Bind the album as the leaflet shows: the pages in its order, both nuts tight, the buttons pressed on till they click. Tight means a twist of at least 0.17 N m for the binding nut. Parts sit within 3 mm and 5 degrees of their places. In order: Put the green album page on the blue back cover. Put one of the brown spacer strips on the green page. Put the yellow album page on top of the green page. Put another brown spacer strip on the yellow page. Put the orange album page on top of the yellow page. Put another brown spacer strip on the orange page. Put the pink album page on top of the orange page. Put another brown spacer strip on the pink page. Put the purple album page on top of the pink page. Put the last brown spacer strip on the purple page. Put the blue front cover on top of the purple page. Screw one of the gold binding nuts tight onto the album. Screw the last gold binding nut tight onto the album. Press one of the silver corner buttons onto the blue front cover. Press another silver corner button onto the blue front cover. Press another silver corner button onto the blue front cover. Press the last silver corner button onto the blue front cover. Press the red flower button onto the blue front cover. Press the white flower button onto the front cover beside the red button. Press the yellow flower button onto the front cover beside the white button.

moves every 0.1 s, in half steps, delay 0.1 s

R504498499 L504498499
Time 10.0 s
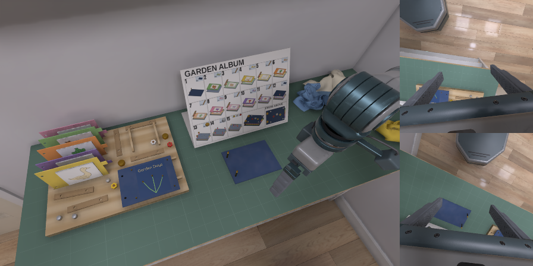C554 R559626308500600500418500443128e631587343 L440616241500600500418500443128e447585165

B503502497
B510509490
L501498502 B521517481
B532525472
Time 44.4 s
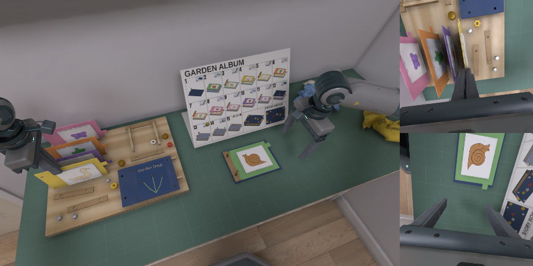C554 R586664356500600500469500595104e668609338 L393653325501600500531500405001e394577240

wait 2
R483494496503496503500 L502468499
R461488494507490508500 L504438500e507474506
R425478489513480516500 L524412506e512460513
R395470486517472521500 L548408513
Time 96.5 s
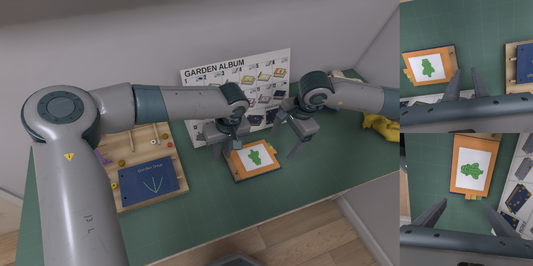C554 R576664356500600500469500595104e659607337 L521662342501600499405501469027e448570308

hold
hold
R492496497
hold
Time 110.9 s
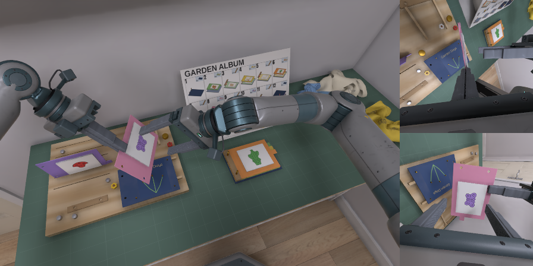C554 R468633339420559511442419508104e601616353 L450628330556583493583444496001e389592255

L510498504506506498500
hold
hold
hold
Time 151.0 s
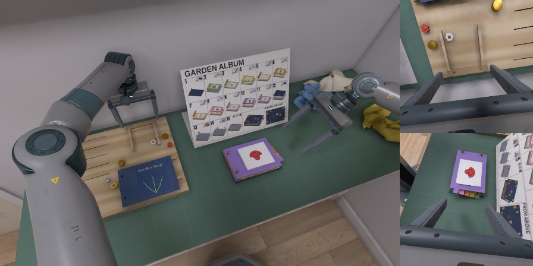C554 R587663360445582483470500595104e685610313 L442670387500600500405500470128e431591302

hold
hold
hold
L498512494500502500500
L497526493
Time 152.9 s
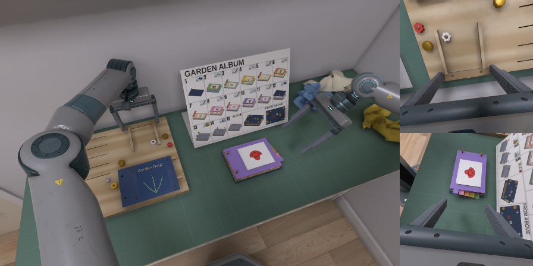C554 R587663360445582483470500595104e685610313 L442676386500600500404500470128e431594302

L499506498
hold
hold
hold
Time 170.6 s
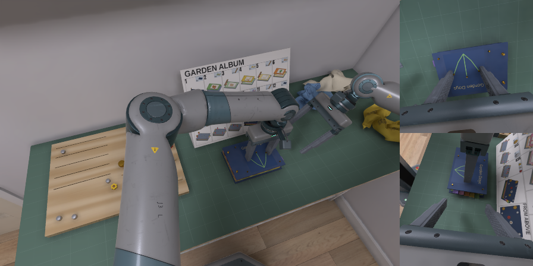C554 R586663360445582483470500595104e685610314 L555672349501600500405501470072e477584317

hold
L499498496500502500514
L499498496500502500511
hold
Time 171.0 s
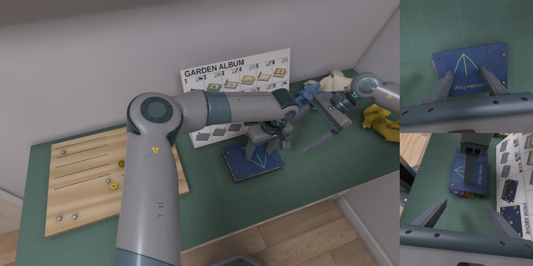C554 R586663360445582483470500595104e685610314 L555672349500600500405500470084e477584317

L499498498
L497484499500498500500
L491460499500496500500
R487500494500500500460 L463448500500482500500
R467502487500500500460 L418460500500460500500e429466485
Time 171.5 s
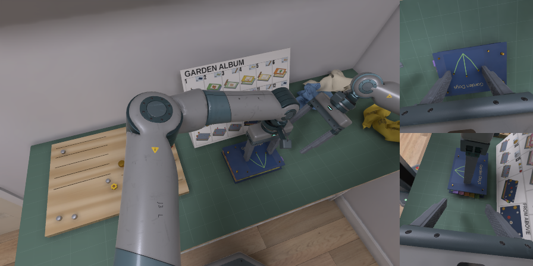C554 R586663360445582483470500595104e685610314 L554670349500600500405500470083e477583317

R444506479500500500460 L373480501500438500500
R428508475500500500485 L348492503500426500500
R422510473 L342498503500422500460
R422510473 L342498503500422500460e378488458
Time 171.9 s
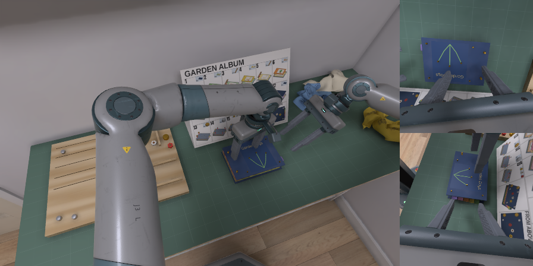C554 R580664358445582482470500595064e682612316 L538665350500600500417500444083e462578314

R427512473 L342500503498420501474e382488453
R432512476 L342500503498420501500e387492448
R447514480 L342502503498422501500e392496444
R465516488 L342504503500428500500e400498443
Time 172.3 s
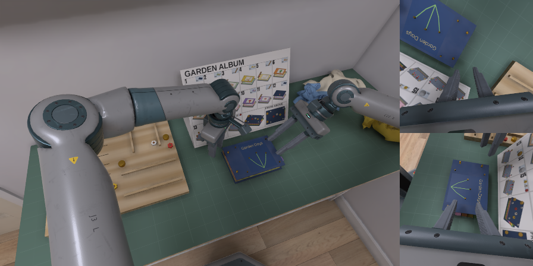C554 R567666354445582482469500595050e677615322 L512666351501600500450500414036e442576306

R479518491 L351504521500442500500
R489518494 L365504550
R494516496 L379504581501484502500
L389504598
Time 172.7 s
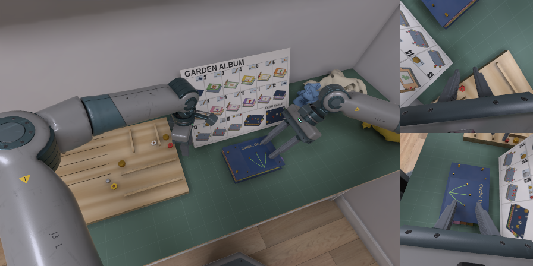C554 R563669353445582482470500595050e674618324 L488666354501600500482500402036e427576298

L406508594e512532514
L428514572e517526517
L454514546
L477510522
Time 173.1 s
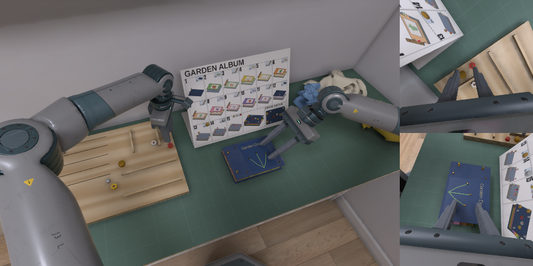C554 R562671353445582482470500595050e674618324 L471668369501600500485500401036e427581298

hold
L498500501
hold
L499498498500500500500
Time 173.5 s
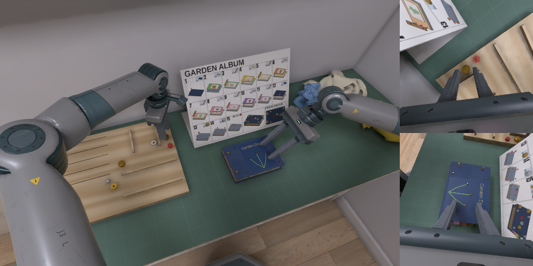C554 R562671353445582482470500595050e674618324 L468669372500600500484500401036e427582299

L499498498
hold
L499500498500500500496
L500512500
L500524500
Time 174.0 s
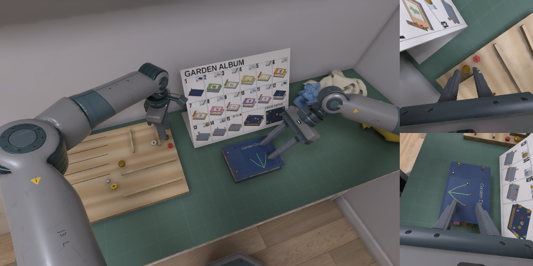C554 R562671353445582482470500595050e674618324 L468669372500600500484500401032e428582299

L500528500
L499526498
L499522498
L499520496
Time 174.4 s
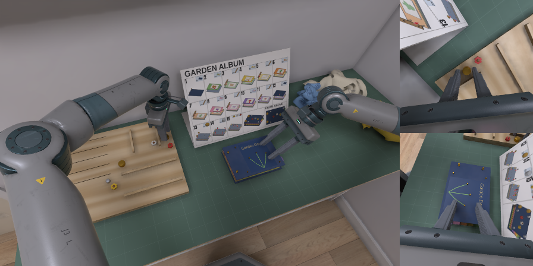C554 R562671353445582482470500595050e674618324 L469673372500600500484500401032e428585300

hold
hold
L499500498
L499498498500500500468
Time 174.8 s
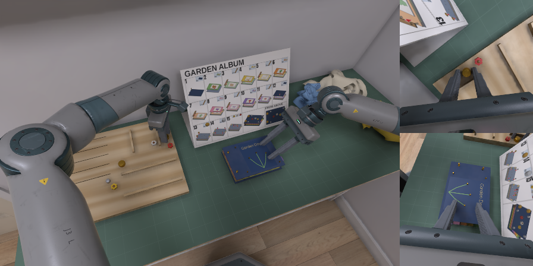C554 R562671353445582482470500595050e674618324 L469676372500600500484500401032e428586300

hold
hold
hold
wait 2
L502474495
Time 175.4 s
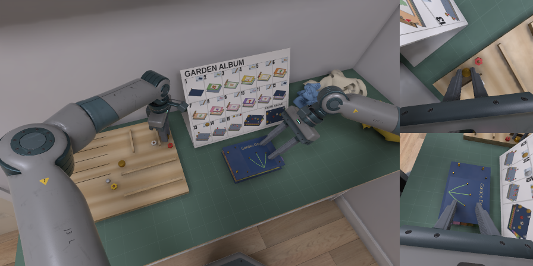C554 R562671353445582482469500595050e674618324 L469676372500600500484500401023e428587300

L507452484
L523448450502496499500e479458480
L545464413500492500500e469460471
L574478395499488498500e481462480
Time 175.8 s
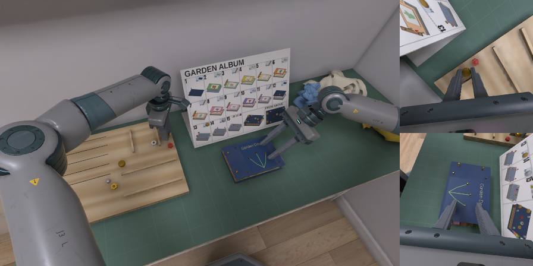C554 R562671353445582482469500595050e674618324 L471670369500600501485501401023e427583299

L598484400497486499500
L622484428497486499500
L637486454497486499500
L648484477499486498500
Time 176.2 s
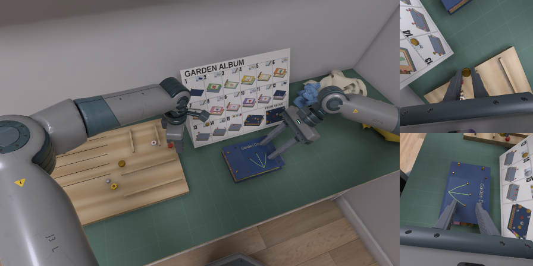C554 R562671353445582482470500595050e674618324 L487667354500600500493500400023e426577297

L650486487499484498500e602488556
L648486492500484500500
L640488494500486500500
L610500495502490499500
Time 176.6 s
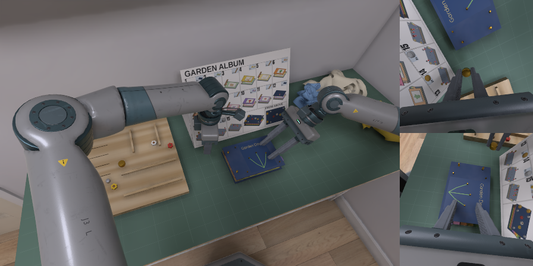C554 R562671353445582482470500595050e674618324 L511665352500600500502500400023e441574305

L574510496501492497500
L537514496
hold
hold
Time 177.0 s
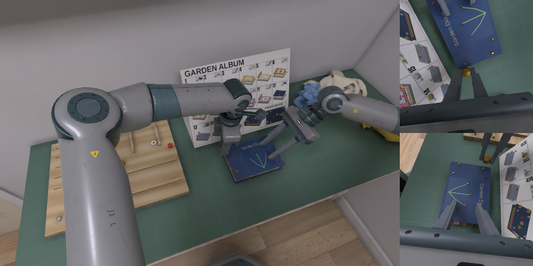C554 R562671353445582482469500595050e674618324 L523667352500600500506500400023e452575310

hold
hold
L513500499
L523502499
L525504498
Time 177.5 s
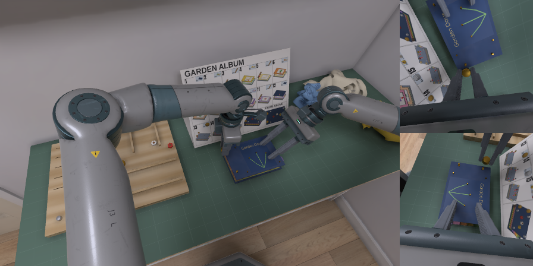C554 R562671353445582482470500595050e674618324 L524667352501600500506500400023e453575311

L521504498501500502500
L510504498
hold
hold
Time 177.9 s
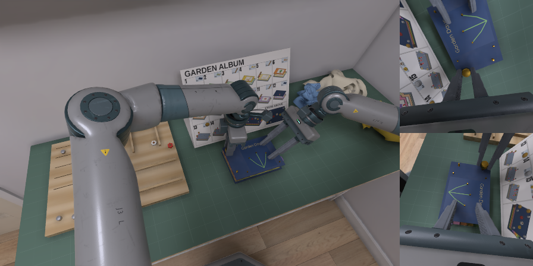C554 R562671353445582482470500595050e674618324 L528668352500600500506500400023e457576312

L499498498
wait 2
L499500498
L499506496
L499510496
L499512496
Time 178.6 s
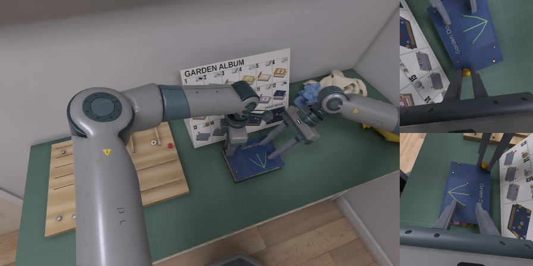C554 R562671353445582482470500595050e674618324 L528669352500600500506500400023e457577312

L499510498
L499508498
hold
R499498498 L499498498
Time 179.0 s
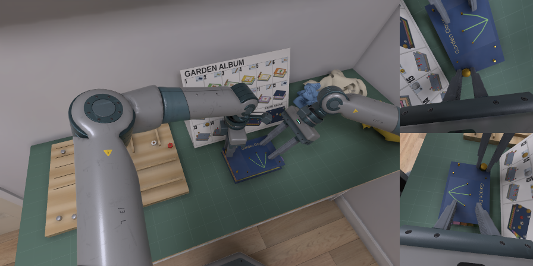C554 R562671353445582482470500595050e674618324 L528670352500600500506500400023e457578312

hold
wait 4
R499502498 L501498497499546498500
R499504498 L501498497499592498500
L501498497499630498500e494524502
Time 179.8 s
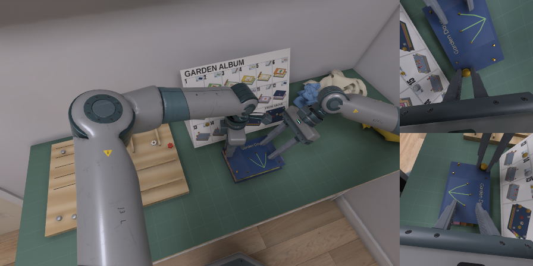C554 R562671353445582482469500595050e674618324 L528670352500600500495500400023e457578312

R499506498 L501498497500644500500
L501498497500646500500
L501498497500646500500e496522501
L501498497499646498500
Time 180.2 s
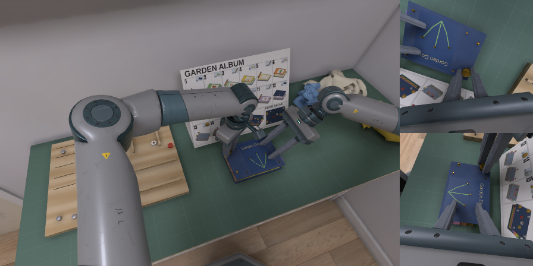C554 R563671353445582482469500595050e674618324 L528670352500600500425500433023e456581313

L501498497499648498500e498514501
L501498497499648498500
L501498497500648500500
L499498498502646499500e496520501
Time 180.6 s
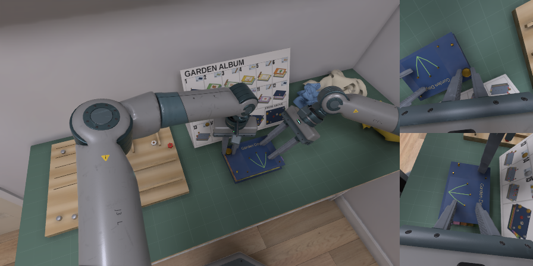C554 R563671353445581482469500595050e674619324 L528670352500600500401500511023e455584313

L499498498501646497500
L499498498499646498500e498516501
L499498498500646500500
L499498498500648500500e500508500
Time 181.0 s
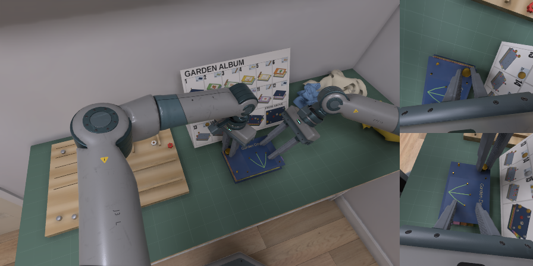C554 R563671353445581482469500595050e674618323 L528670352500600500440500580023e454587313

L499498498500648500500
L499498498500648500500
L499498498502646499500e501514502
L499498498501646497500
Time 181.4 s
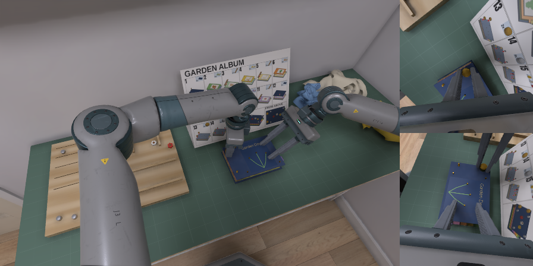C554 R563671353445581482469500595050e674619324 L528670352500600500520500598023e454588313

L499498498499646498500e500506500
L499498498500646500500
L499498498502646499500
L499498498502646499500e498512501
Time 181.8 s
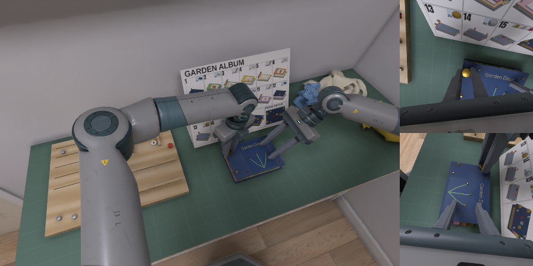C554 R563671353445581482469500595050e674619324 L528670352500600500585500552023e454589313

L499498498501648497500
L499498498501648497500e497506499
L499498498501648497500
L501498497501644497500
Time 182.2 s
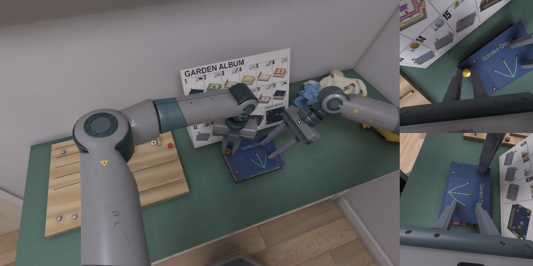C554 R563671353445581482469500595050e674618323 L528671352500600500596500472023e453591313

L499498498499614498500
L499498498499568498500e501502502
hold
hold
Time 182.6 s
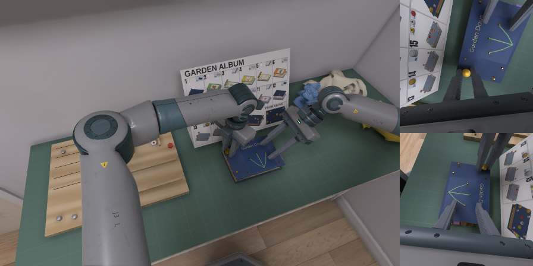C554 R563671353445581482469500595050e674619324 L528671352500600500564500423023e453592313

hold
hold
L501498497500456500515
L501498497500410500510
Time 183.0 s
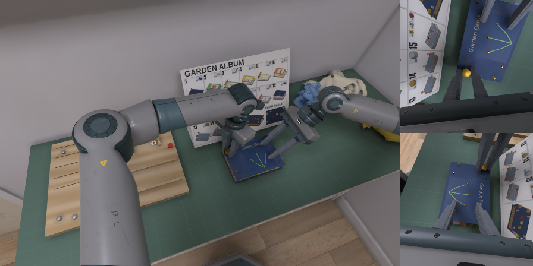C554 R563671353445581482469500595050e674618323 L528671352500600500563500423023e453591313

L501500497500372500500e505500502
L499500496498358501500
L497500497498356501500e502494499
L497500499500354500500
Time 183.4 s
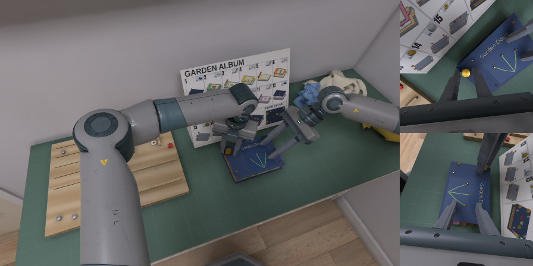C554 R563671353445581482469500595050e674617323 L528671352500600500598500480033e453591313

L497498499500354500500
L500496500500354500500e503492501
L499496498500354500500
L499498498500354500500
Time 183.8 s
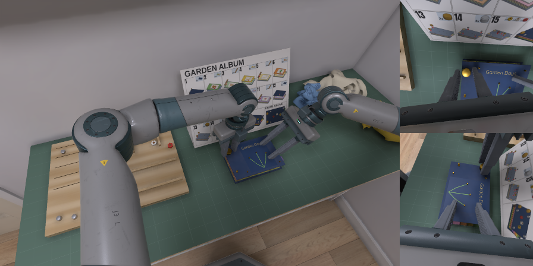C554 R563671353445581482469500595050e674618324 L528671352500600500581500558033e453590313

L499500496500354500500e504496500
L499500498500354500500
L499498498498354501500
L499496498498354501500e504488500
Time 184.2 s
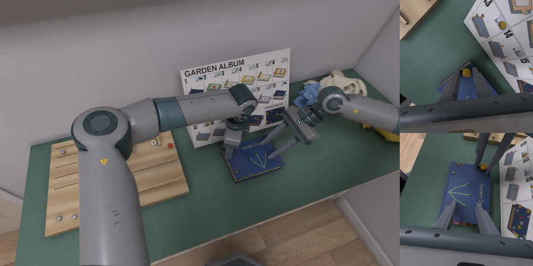C554 R563671353445581482469500595050e674618323 L528671352500600500512500599033e453589313

L499498498498354501500
L497498499500354500500
L499500498500354500500
L497498499500354500500e503494501
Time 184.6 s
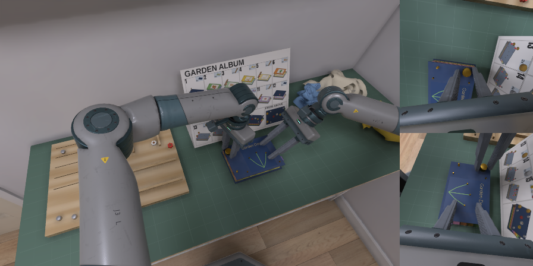C554 R563671353445581482469500595050e674618323 L528671352500600500435500576033e454587313

L499498498500354500500
L499498498500354500500e504486500
L499500498500354500500
L499498498500352500500
